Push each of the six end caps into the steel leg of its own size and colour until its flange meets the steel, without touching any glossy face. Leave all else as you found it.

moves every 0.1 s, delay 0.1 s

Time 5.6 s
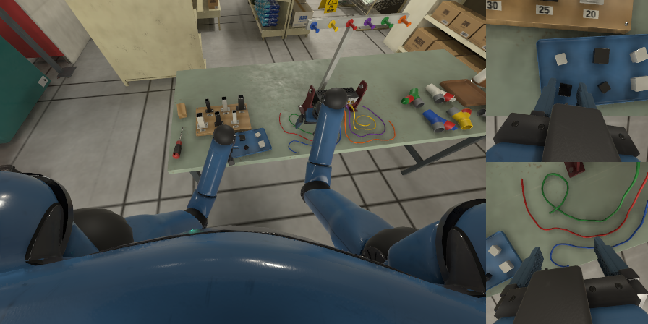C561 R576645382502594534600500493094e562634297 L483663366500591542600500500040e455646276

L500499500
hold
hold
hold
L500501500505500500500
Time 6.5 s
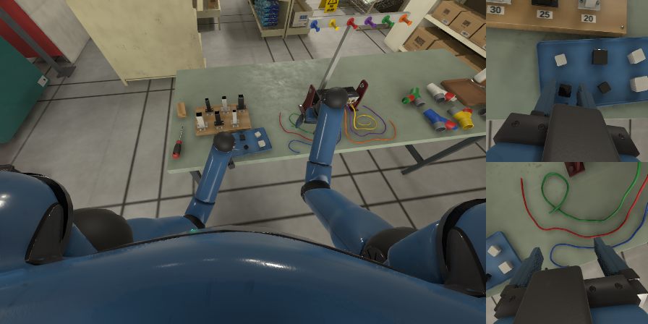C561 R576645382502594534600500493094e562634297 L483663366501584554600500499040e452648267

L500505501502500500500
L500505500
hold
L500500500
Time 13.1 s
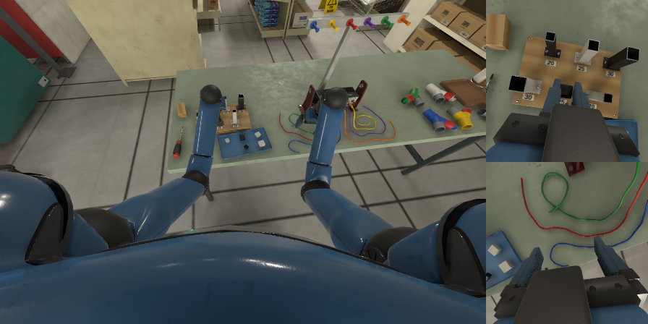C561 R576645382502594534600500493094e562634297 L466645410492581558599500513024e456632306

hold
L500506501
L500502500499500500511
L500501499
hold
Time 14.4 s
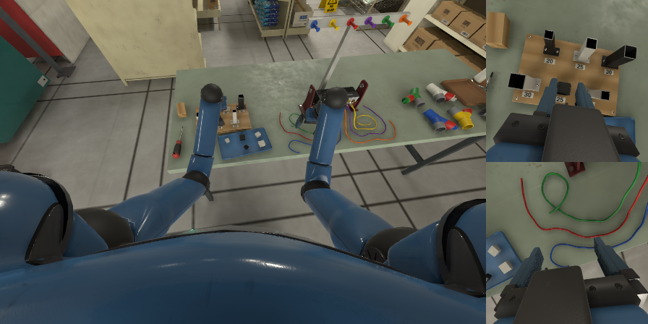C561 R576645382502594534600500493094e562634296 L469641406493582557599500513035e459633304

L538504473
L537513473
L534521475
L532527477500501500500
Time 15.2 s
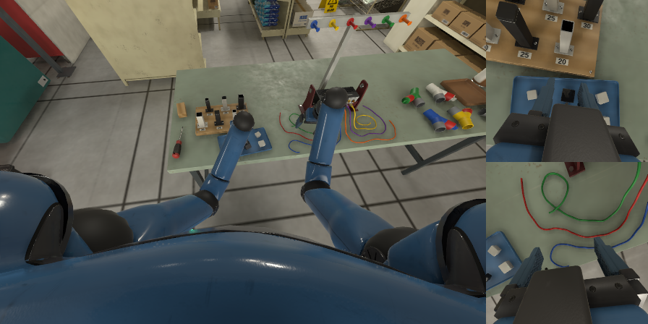C561 R576645382502594534600500493094e562634297 L497659386493582557599500513044e465640288

L501509498
hold
L500500500
L500500500
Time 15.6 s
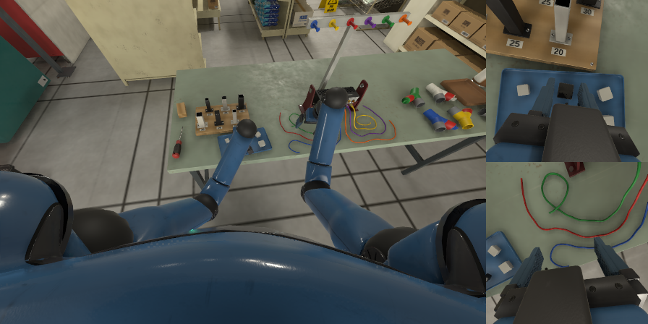C561 R576645382502594534600500493094e562634297 L498662386493582557599500513044e465641287

hold
hold
L500504500
L500509500
L500507500
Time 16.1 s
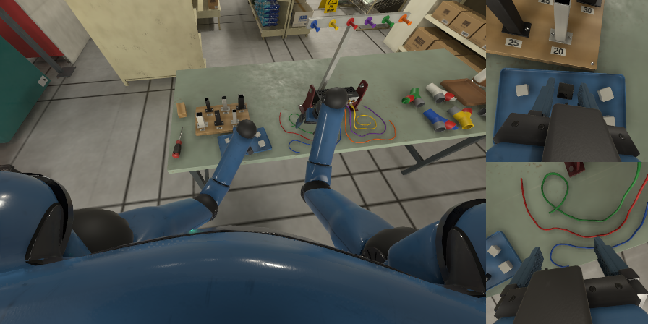C561 R576645382502594534600500493094e562634297 L498664386493582557599500512044e465641287

L500502500
hold
L500500500500500500460
L500500500500500500460
L500500500500500500460
hold
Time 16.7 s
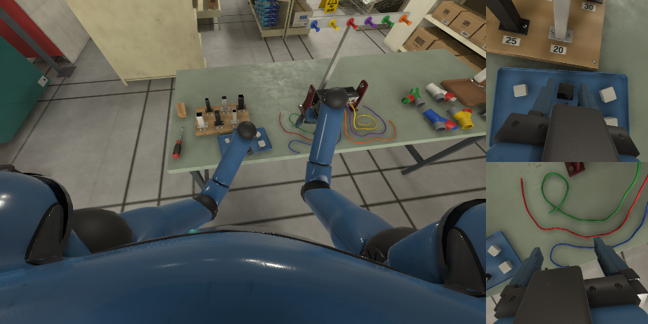C561 R576645382502594534600500493094e562634297 L498665386493582557599500512040e464641286

L500499500500500500467
hold
L500498500
L500487500
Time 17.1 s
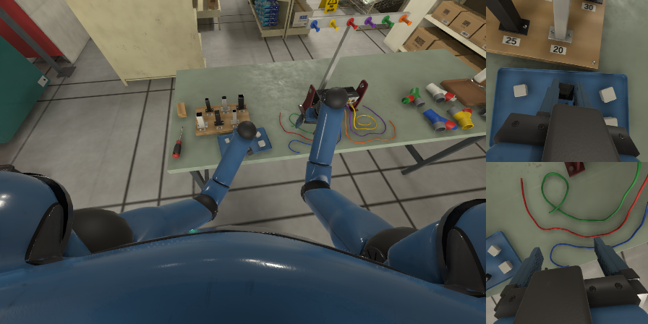C561 R576645382502594534600500493094e562634297 L498665386493582557599500512029e464641286

L500473502
L500461508
L499454516
L498456527
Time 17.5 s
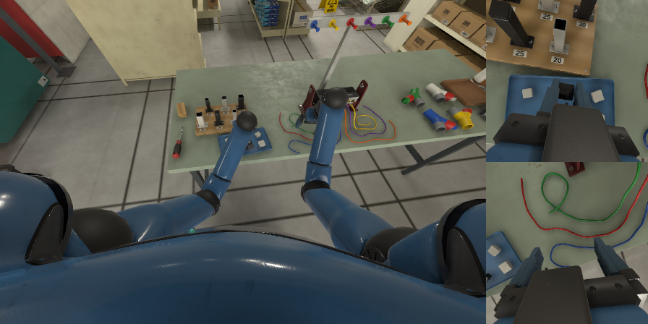C561 R576645382502594534600500493094e562634297 L498649390493582557599500512029e468637294

L498463537
L499474545
L498483551
L498490553
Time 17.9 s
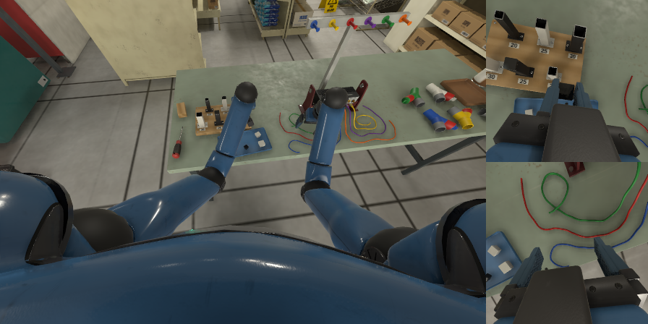C561 R576645382502594534600500493094e562634297 L497637409492582557599501513029e472624311

L498495553
L498499550
L499501547
L499501538
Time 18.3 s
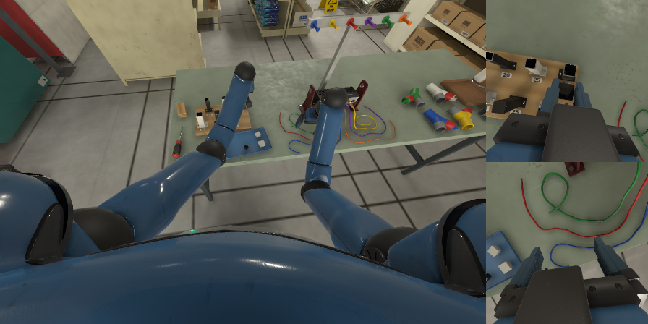C561 R576645382502594534600500493094e562634296 L497636432492582556599501513029e473606326

L500501526
L500501514
hold
L500500500
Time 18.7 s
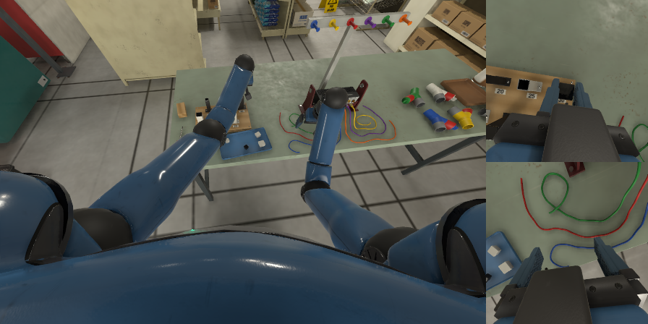C561 R576645382502594534600500493094e562634297 L496636439493582557599500512029e474596331

hold
hold
L500506499500499500500
L500510499
L501511500
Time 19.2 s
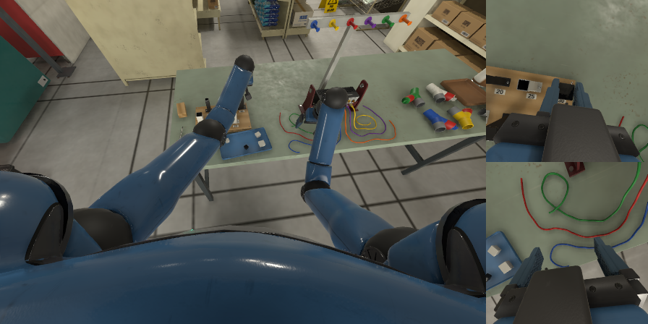C561 R576645382502594534600500493094e562634297 L496638439492582557599500513029e474597331

L501510500
L500509499
L499507500
L499504500
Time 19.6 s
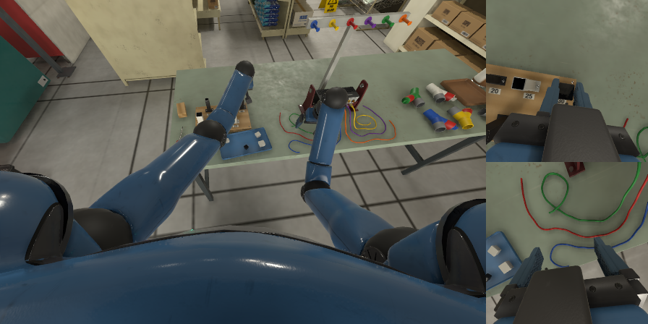C561 R576645382502594534600500493094e562634297 L497642439492582557599500513029e474597331

hold
L500502500
hold
L500502500
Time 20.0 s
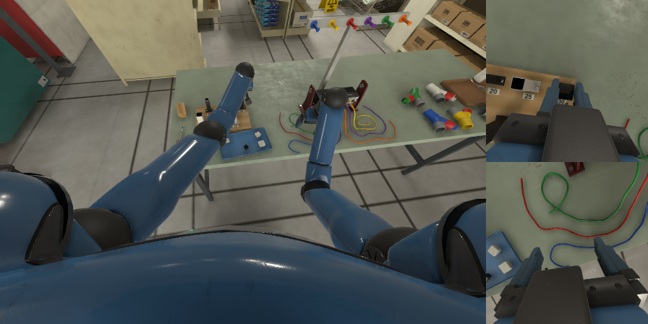C561 R576645382502594534600500493094e562634297 L497643440492582557599500513029e474597331

L500505500
L500508500
L500511500
L500512501
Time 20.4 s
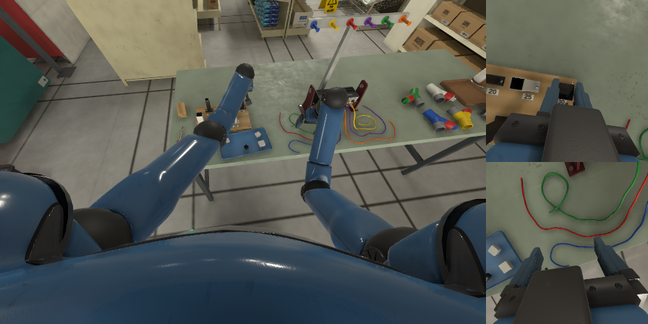C561 R576645382502594534600500493094e562634297 L497644440492581558599500513029e474597331

L499513501
R500501502 L499514501
hold
hold
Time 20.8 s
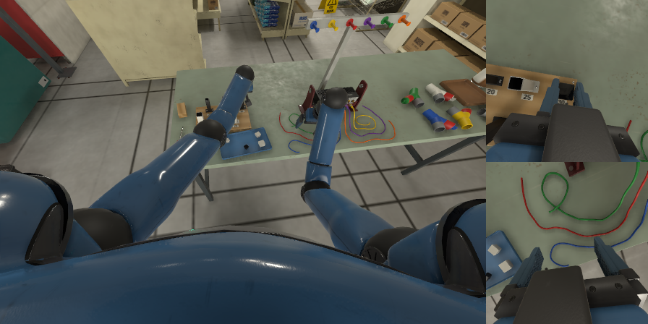C561 R576645382502594534600500493094e562634297 L497645440492581558599500513029e474597332

hold
hold
L500505500
L500502499499500500511
L500501499
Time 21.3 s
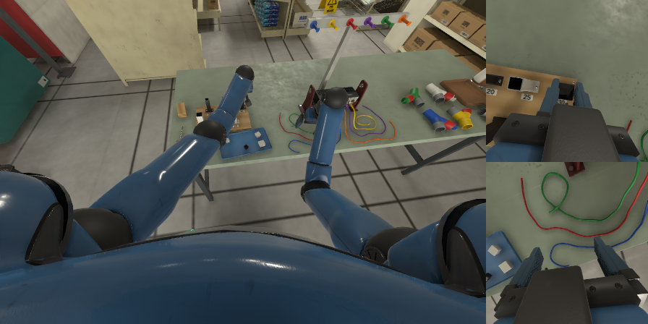C561 R576645382502594534600500493094e562634297 L497645439492581558599500513029e474597331

L500501499499500500500
hold
hold
hold
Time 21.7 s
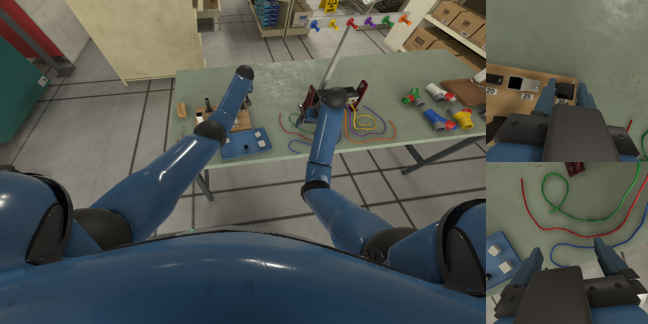C561 R575645382502594534600500493094e562634297 L497645439492582557599500513040e474597331

L500498499
L502492495500499500500
L505486488499497499500
L511487474498494499500
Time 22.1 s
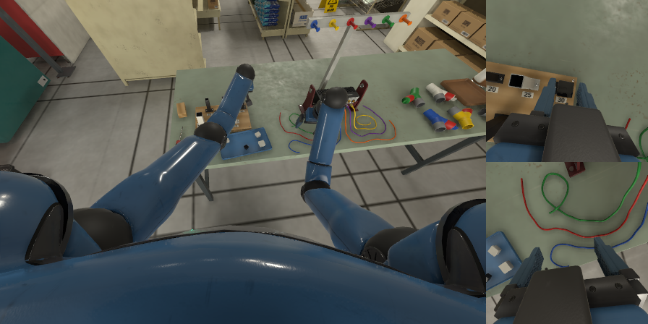C561 R575645382502594534600500493094e562634297 L498642437492582556599500515040e474600329

L517493461497491499500
L520501456496490499500
L520507455496490499500
L520513455496489499500
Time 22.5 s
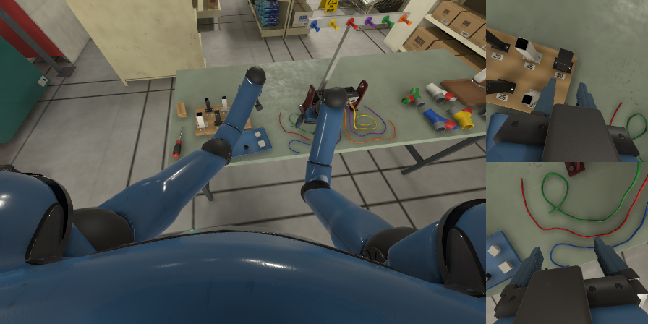C561 R575645382502594534600500493094e562634297 L506642418486585550596499529040e479611320

L519516457496489499500
L518520458496489499500
L517524460496490499500
L516530463496490498500
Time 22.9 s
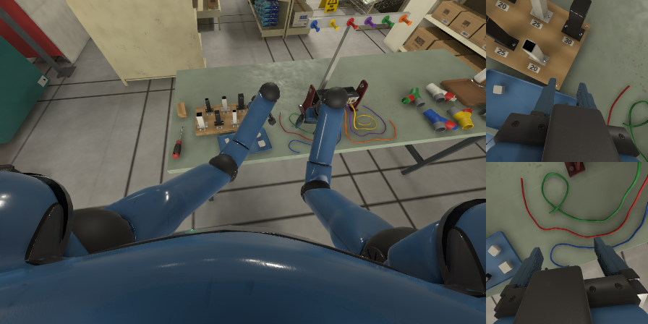C561 R575645382502594534600500493094e562634297 L514650400480588543590499544040e483619310

L513532468496490498500
L508527479496492499500
L504519491497494499500
L501510497
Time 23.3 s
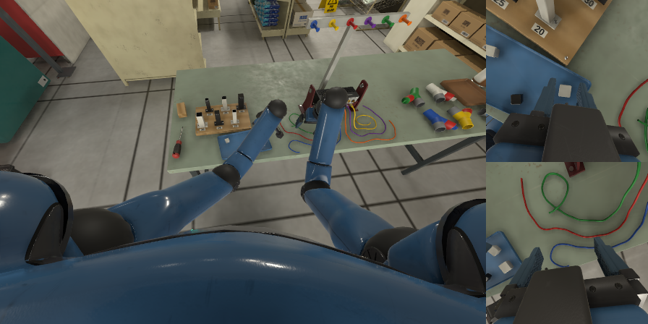C561 R575645382502594534600500493094e562634297 L518662390477591535583500555040e484622306

L500503499500499500500
hold
hold
hold
L500504500
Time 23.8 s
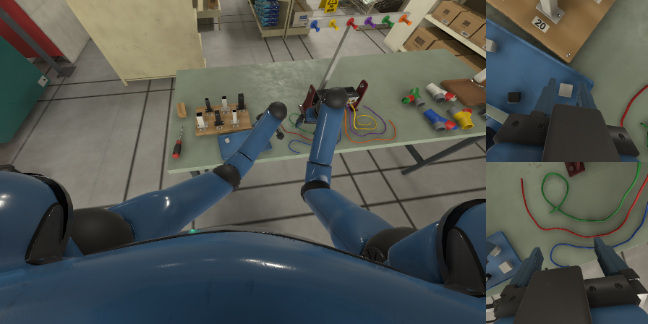C561 R575645382502594534600500493094e562634297 L518663390476591535583500556040e484622306

L500509500
L500507500
L500503500
hold
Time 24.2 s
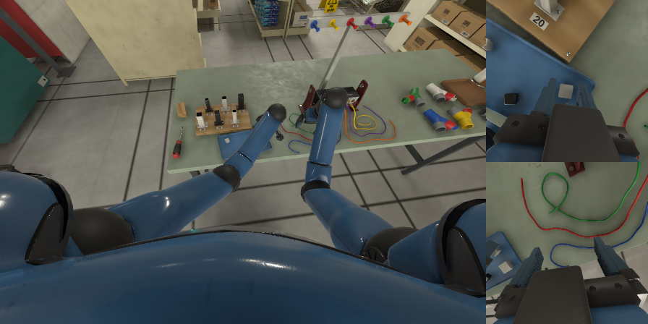C561 R575645382502594534600500493094e562634297 L518666390476591535583500556040e484622305

hold
L500499500500500500460
hold
hold
hold
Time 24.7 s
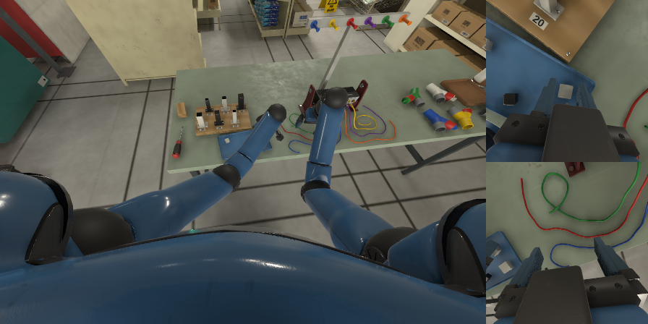C561 R575645382502594534600500493094e562634297 L518666390476591535583500556035e484622306

hold
hold
L500498500
L499487500500501500500
L498475502500502500500
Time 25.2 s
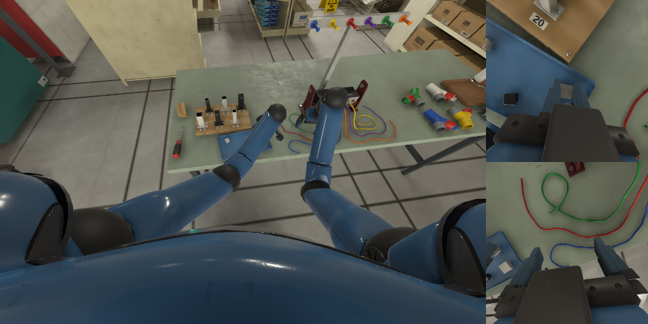C561 R575645382502594534600500493094e562634297 L518665390476591535583500556024e484622306

L493464508500505500500
L486458515500508500500
L479460522500509500500
L473467527500509500500
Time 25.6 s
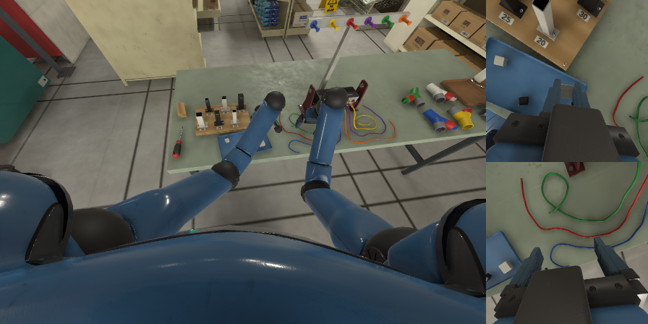C561 R575645382502594534600500493094e562634297 L513648395480591537588499548024e482619311

L470475532500508500500
L467482534500508501500
L466486536500509500500
L465490536500509500500
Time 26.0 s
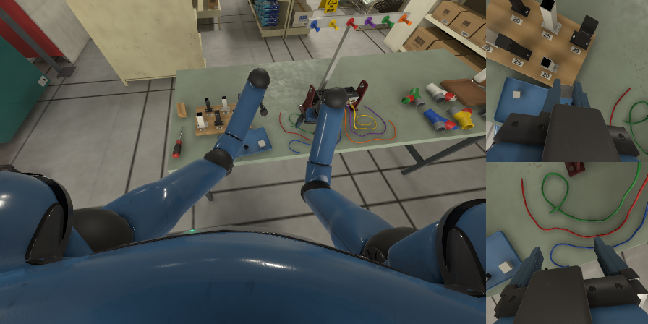C561 R575645382502594534600500493094e562634297 L501639407484591539593500537024e478614318

L465494536500509500500
L465496536501509500500
L464497537501509500500
L466499535501508500500
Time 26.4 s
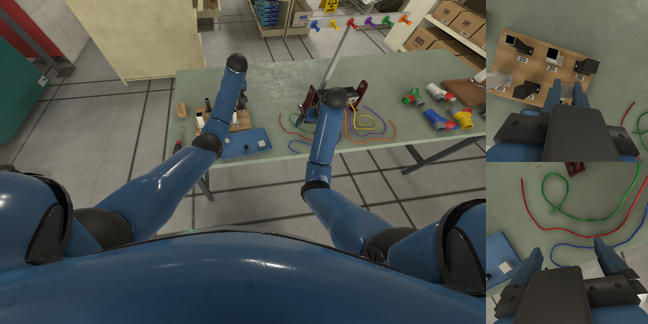C561 R576645382502594534600500493094e562634297 L486636424490591541597500524024e469606327

L475500526501507500500
L485500516500505500500
L493500507
hold
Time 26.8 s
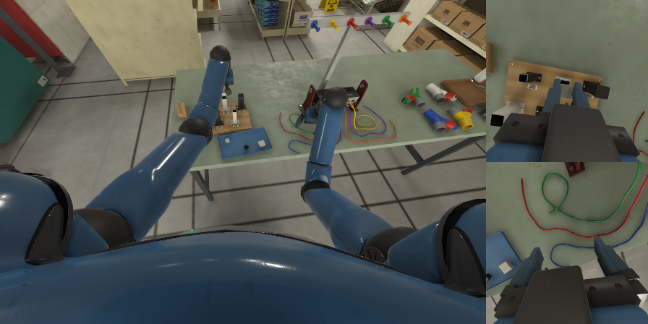C561 R576645382502594534600500493094e562634296 L474636436494591542599500513024e462596335

hold
L500499500
hold
hold
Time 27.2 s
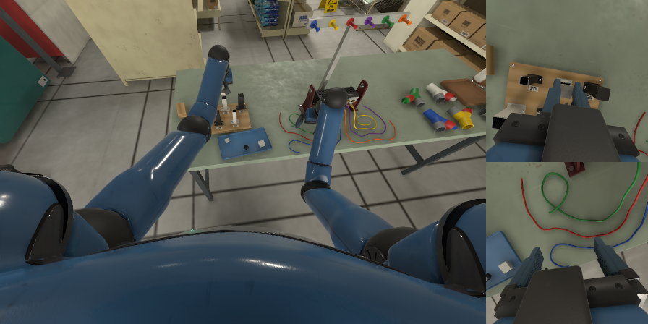C561 R575645382502594534600500493094e562634297 L474636437494591542599500513024e462596335

L500506500500501500500
L500512500
L500513500
L500510500
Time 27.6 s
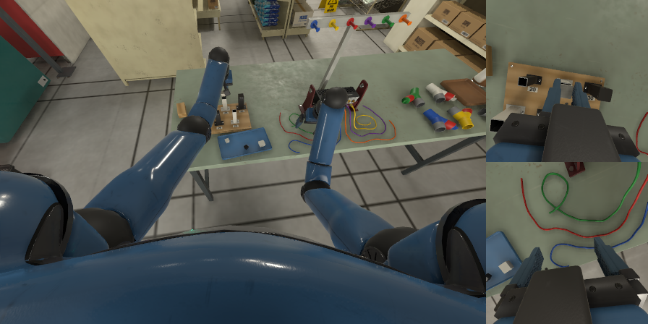C561 R575645382502594534600500493094e562634297 L474639437494591542599500512024e462596334

L500509499
L500507499
L500504500
hold
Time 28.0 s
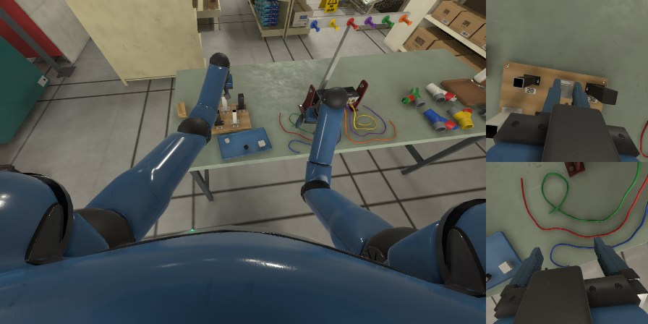C561 R575645382502594534600500493094e562634297 L474643437494591542599500513024e462597334

hold
hold
L500505500
L500508500
L500511500
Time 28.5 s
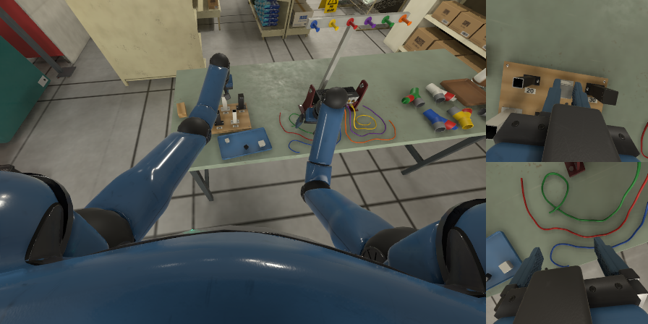C561 R575645382502594534600500493094e562634297 L474643437494591542599500513024e462597334

L500513500
L500513501
L500514501
hold
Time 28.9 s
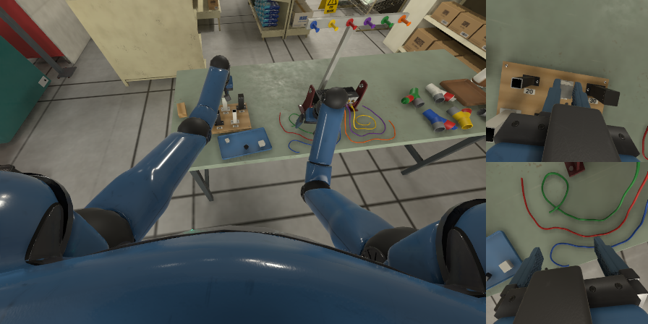C561 R576644382502594534600500493094e562634298 L474645438494590543599500513024e462597335

hold
hold
L500505500
L500502500499500499511
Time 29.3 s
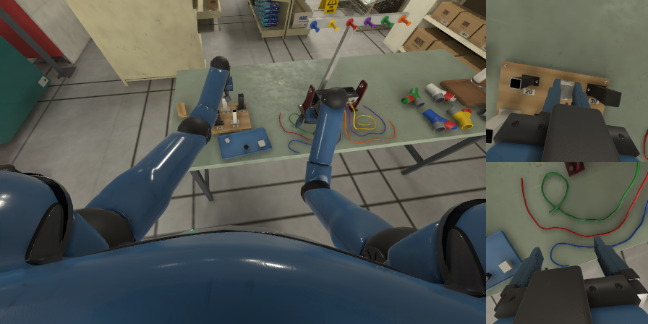C561 R576645382502594534600500493094e562634297 L474645437494590542599500513024e462597335

L500501499
L500501500500500500500
hold
hold
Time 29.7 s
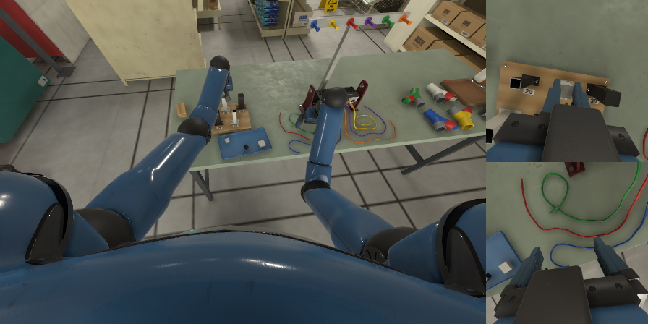C561 R575645382502594534600500493094e562634297 L474645437495591542599500513026e461598334

hold
L501498499
L504491495
L508484489500499500509
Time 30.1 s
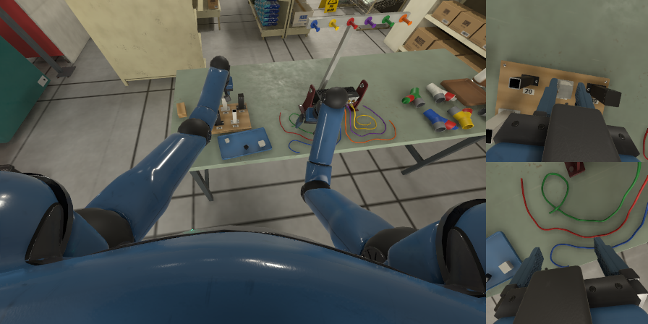C561 R575645382502594534600500493094e562634296 L475644436495591542599500513035e462599333

L518483477500498500500
L528486466500497500500
L532492460500497500500
L533496459500497500500
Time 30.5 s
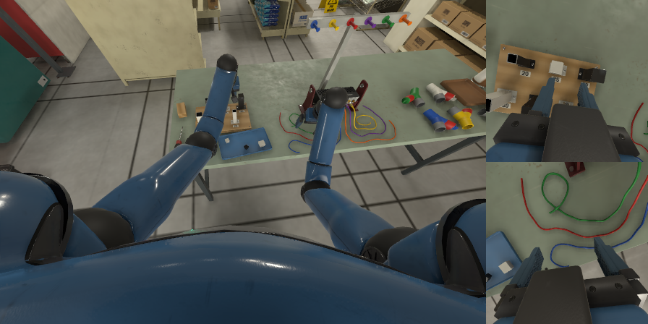C561 R576645382502594534600500493094e562634297 L483638425494590542599500516044e465607328

L533501459499496500500
L533504459499496500500
L533506459499497500500
L533509459500497500500
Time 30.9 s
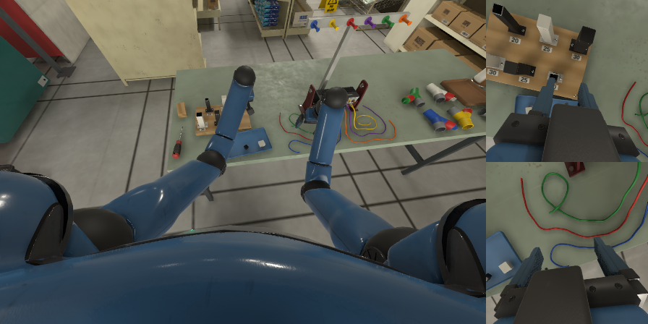C561 R575645382502594534600500493094e562634297 L499639404491591541598500521044e474620314

L533512460500496500500
L532515461499496500500
L530519463499497500500
L528525464500497500500
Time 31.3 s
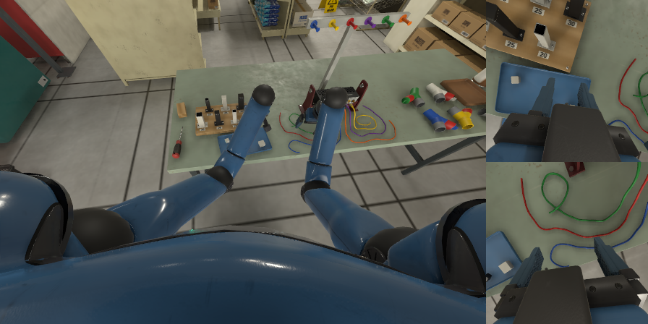C561 R575645382502594534600500493094e562634297 L513646387489591541596500527044e479627303

L525532469500496500500
L520536475500497500500
L512531485500498500500
L505521494499498500500
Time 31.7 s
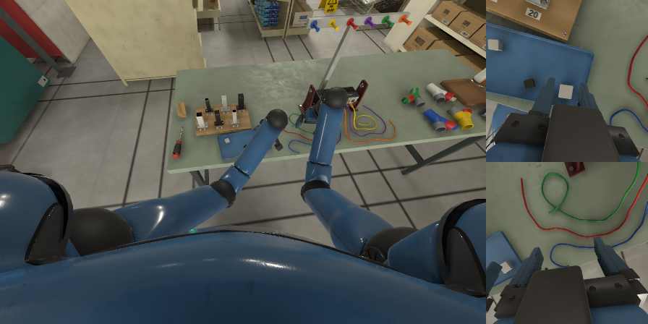C561 R575645382502594534600500493094e562634297 L522660376487590541595500531044e480632294

L501511499
L500503500
hold
hold
hold
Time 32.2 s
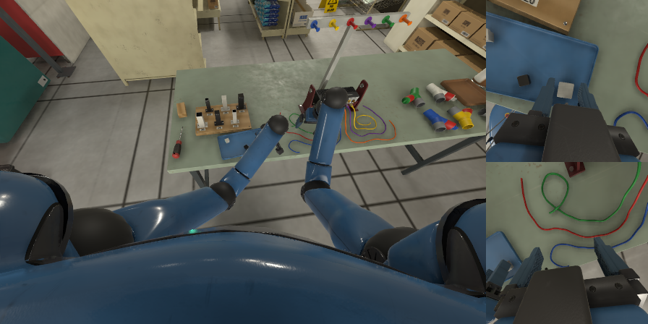C561 R575645382502594534600500493094e562634297 L522663376486591540595500532044e480632294

L500504500
L500509500
L500507500
L500502500
